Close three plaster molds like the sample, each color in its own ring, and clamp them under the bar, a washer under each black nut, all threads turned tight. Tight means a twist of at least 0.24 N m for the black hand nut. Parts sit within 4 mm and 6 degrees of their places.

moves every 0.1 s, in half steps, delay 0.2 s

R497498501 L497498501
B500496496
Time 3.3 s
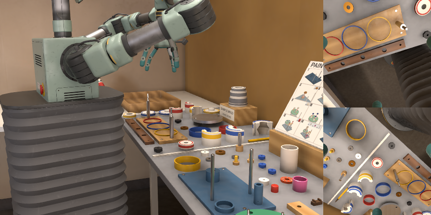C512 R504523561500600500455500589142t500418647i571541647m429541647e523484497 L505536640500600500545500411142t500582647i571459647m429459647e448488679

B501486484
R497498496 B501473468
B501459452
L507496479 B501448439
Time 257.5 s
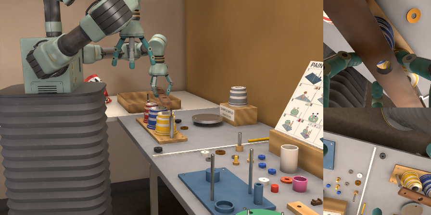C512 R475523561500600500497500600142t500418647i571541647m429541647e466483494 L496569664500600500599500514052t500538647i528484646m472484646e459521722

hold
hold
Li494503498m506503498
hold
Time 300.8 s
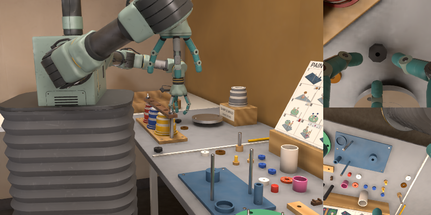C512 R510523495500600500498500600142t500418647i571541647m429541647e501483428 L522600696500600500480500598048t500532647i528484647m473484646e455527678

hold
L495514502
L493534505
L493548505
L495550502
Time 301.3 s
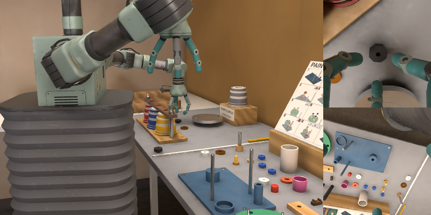C512 R510523495500600500498500600142t500418647i571541647m429541647e501483428 L522600696500600500479500598048t500532647i528484647m473484646e455527678

L496542500
L496534498
L496524498
L498516499
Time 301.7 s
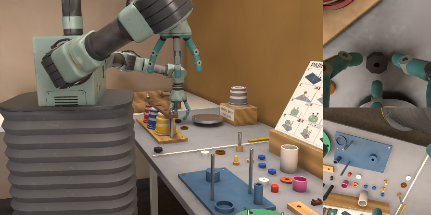C512 R510523495500600500498500600142t500418647i571541647m429541647e501483428 L522608697500600500479500598048t500532647i528484647m473484646e456530677

L498508499
hold
hold
hold
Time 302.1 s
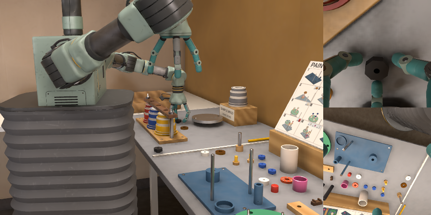C512 R510523495500600500498500600142t500418647i571541647m429541647e501483428 L522611697500600500479500598048t500532647i528484647m473484646e456531677

hold
Lt500495500i495502500m504503500
hold
Lt500495500i495503500m504503500
Lt500495500i496503500m504502500
Lt500495500i496503500m504502500
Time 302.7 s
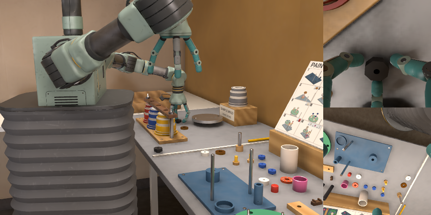C512 R510523495500600500498500600142t500418647i571541647m429541647e501483428 L522611697500600500479500598041t500529647i524485647m475486647e456532677

Lt500495500i495503500m504502500
Lt500497500i498501500m504502500
Lt500497498i496502498m504502498
Lt500493497i490506496m509505496
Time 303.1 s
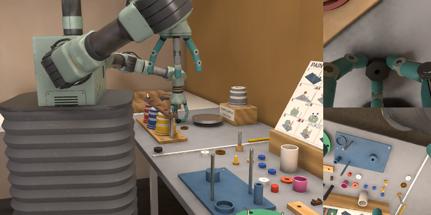C512 R510523495500600500498500600142t500418647i571541647m429541647e501483428 L522611697500600500479500598032t500523647i521488647m479488647e456532677

Lt500489495i485508493m514508493
Li486508493
hold
hold
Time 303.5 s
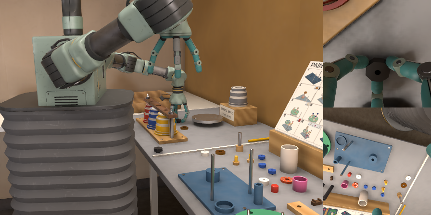C512 R510523495500600500498500600142t500418647i571541647m429541647e501483428 L522611697500600500479500598029t500522646i519489647m480489646e456532677

L498488499500494500500
L498476499500486500500
L499456502498474499500
L498436504498460499500
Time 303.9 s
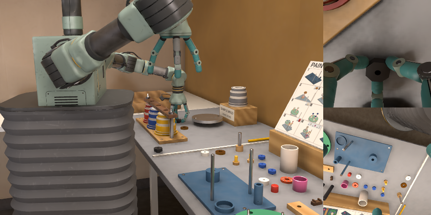C512 R510523495500600500498500600142t500418647i571541647m429541647e501483428 L522611697500600500479500598029t500522646i519489646m480489646e456532677

L499414506500444500500
L497394510500432500500
L496376512500420500500
L498366512500412500500
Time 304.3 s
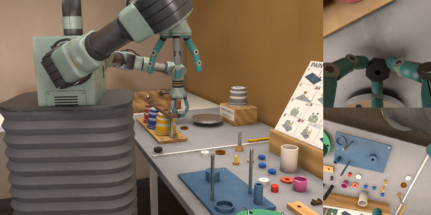C512 R510523495500600500498500600142t500418647i571541647m429541647e501483428 L522602698500600500459500591029t500522646i519489646m480489646e455529677

L499366511500412500500
L499374511500416500500
L498390508499428502500
L499408506499440502500
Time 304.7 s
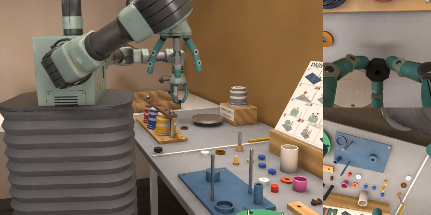C512 R510523495500600500498500600142t500418647i571541647m429541647e501483428 L522583700501600500425500566029t500522646i519489646m480489646e454524678

L498430504500454500500
L496450503500468500500
L497468501500480500500
hold
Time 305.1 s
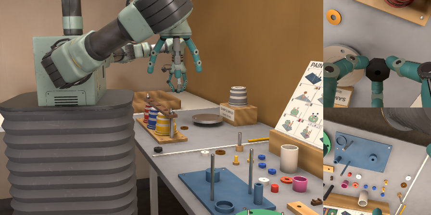C512 R510523495500600500498500600142t500418647i571541647m429541647e501483428 L522570701500600500408500539029t500522646i519489646m480489646e455520678

hold
hold
hold
B499500500
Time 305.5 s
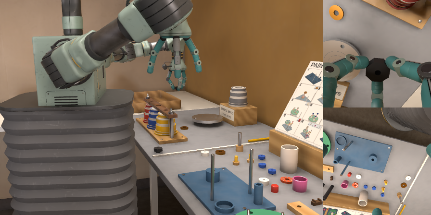C512 R510523495500600500498500600142t500418647i571541647m429541647e501483428 L522568702500600500406500533029t500522646i519489646m480489646e456519678

B492502500
B479507501
B463512501
L483494502 B450515502
B443517502
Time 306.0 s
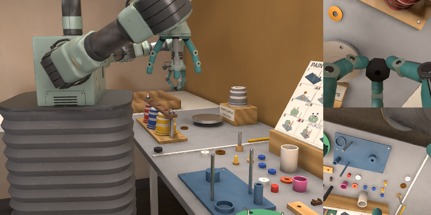C512 R509524495499600500498500600142t500418647i571541647m429541647e497483428 L520568702499600500406499533029t500522646i519489646m480489646e452519679

B442518503
B446517502
B455514501
B469510501
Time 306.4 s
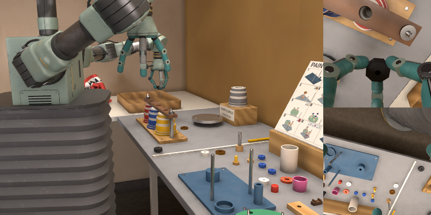C512 R484522502501600500497500600142t500418647i571541647m429541647e477483435 L494567710501600500406501533029t500522646i519489646m480489646e429519685

B485505501
hold
hold
hold
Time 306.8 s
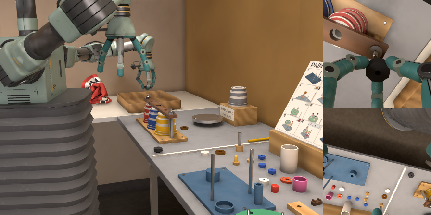C512 R471523507500600500497500600142t500418647i571541647m429541647e463483439 L481567714500600500405501533029t500522646i519489646m480489646e417519689

hold
hold
hold
hold
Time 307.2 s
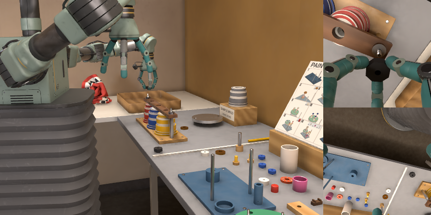C512 R473523506500600500497500600142t500418647i571541647m429541647e464483439 L483568713500600500405500533029t500522646i519489646m480489646e417519689

hold
hold
hold
hold
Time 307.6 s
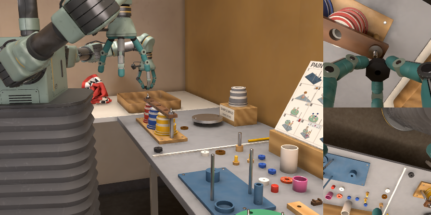C512 R472523506500600500497500600142t500418647i571541647m429541647e463483439 L482568714500600500405500532029t500522646i519489646m480489646e416519689

hold
hold
L498496499500494500500
L498496499500486500500
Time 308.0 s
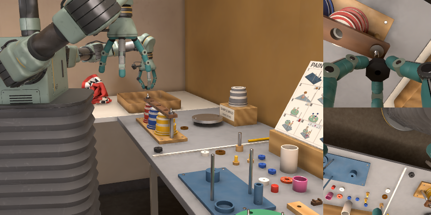C512 R472523506500600500497500600142t500418647i571541647m429541647e463483439 L482568713500600500405500533029t500522646i519489646m480489646e416519689

L500496500500472500500
L499496502500462500500
L501496503500456500500
L500496504500454500500
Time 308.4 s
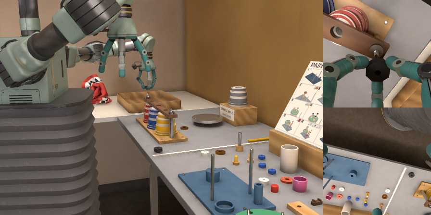C512 R472523506500600500497500600142t500418647i571541647m429541647e463483439 L482568714500600500404500527029t500522646i519489646m480489646e416519689

L501496503501460498500
L499498502503470499500
L498498499503480499500
hold
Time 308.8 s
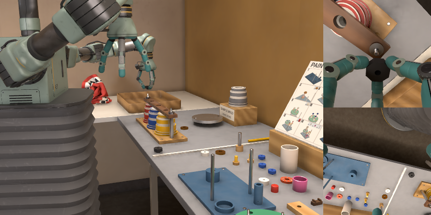C512 R472523506500600500497500600142t500418647i571541647m429541647e463483439 L482568714500600499400500505029t500522646i519489646m480489646e417519689

L496496498500496500500
hold
hold
L499496497
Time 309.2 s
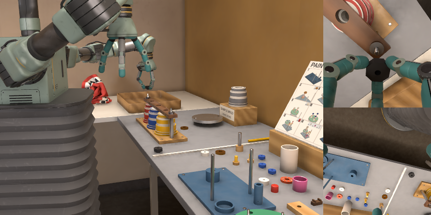C512 R472523506500600500497500600142t500418647i571541647m429541647e463483439 L482568715500600500400500497029t500522646i519489646m480489646e417520689

Li488508494m514508493
L497498496
L498506492
L496516486
L493522483
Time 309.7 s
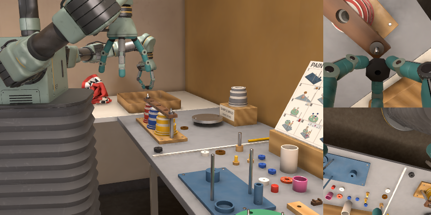C512 R472523506500600500497500600142t500418647i571541647m429541647e463483439 L482568715500600500400500497029t500522646i519489646m480489646e417520689

L493524483
L493520487
L495516493
L496512495
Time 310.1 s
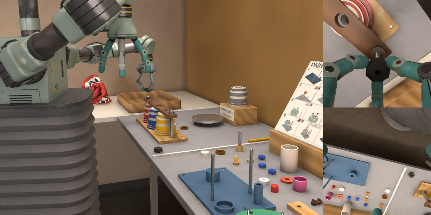C512 R472523506500600500497500600142t500418647i571541647m429541647e463483439 L482571713500600500400500497029t500523646i519489646m480489646e416521689

L496510498
L496506498
hold
hold
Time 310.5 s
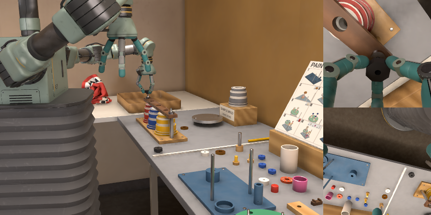C512 R472523506500600500497500600142t500418647i571541647m429541647e463483439 L482574712500600500400500497029t500523646i519489646m480489646e415522689

hold
L497504496
L499510497
L499514497
L499514497
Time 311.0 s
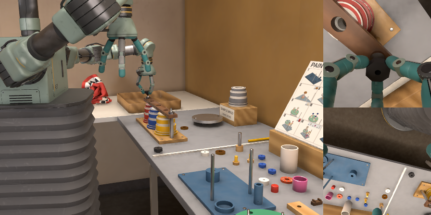C512 R472523506500600500497500600142t500418647i571541647m429541647e463483439 L482574712500600500400500497029t500523646i519489646m480489646e415522689

hold
hold
hold
hold
